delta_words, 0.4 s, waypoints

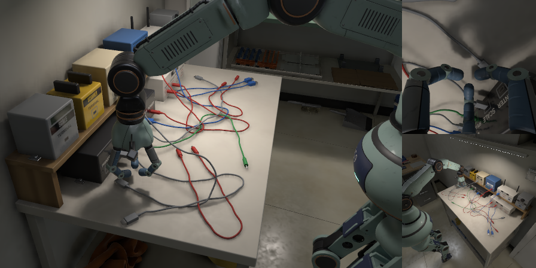R -135 534 654, 0 100 0, -94 0 35, 21, tips 0 -18 133, 16 9 133, -16 9 132. Base. Camera 565, 2 54 84, 100 -4 0

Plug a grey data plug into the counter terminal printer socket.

R left 2 down 31 near 24 ccw 2 close 1t500500500i500500500m500500500 B500500500
